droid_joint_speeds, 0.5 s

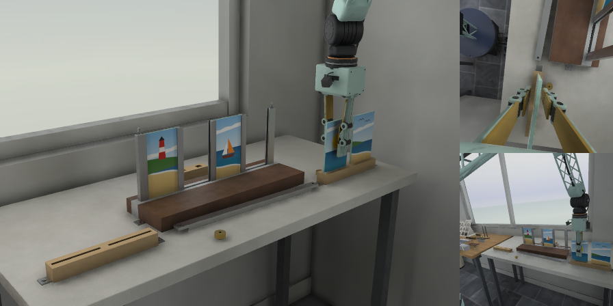R joints 26 50 102 0 29 -116, 737 -341 102, -1 0 -100, 100 0 -1, 32. Torso joints 219. Base. Camera -198 885 567, 72 -62 -31, -65 -76 1

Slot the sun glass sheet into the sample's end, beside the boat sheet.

[0.00, 0.03, 0.00, 0.00, -0.03, 0.00, 0.91, 0.000, 0.000, 0.000, 0.000]
